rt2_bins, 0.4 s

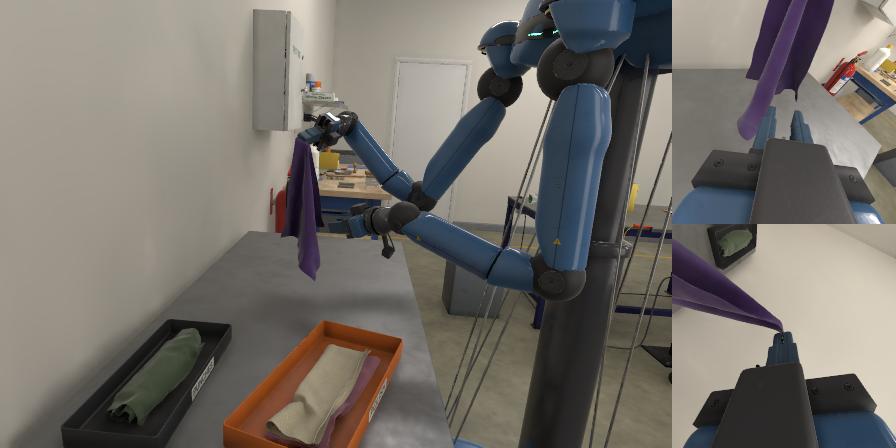R 592 -139 408, 47 86 -19, -40 40 82, 2. L 483 -72 194, 70 -65 -29, -62 -76 20, 24. Base. Camera 414 1003 469, 7 -97 -24, -100 -8 5

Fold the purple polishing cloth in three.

0 128 128 128 128 128 128 254 139 90 125 109 131 160 190 128 128 128
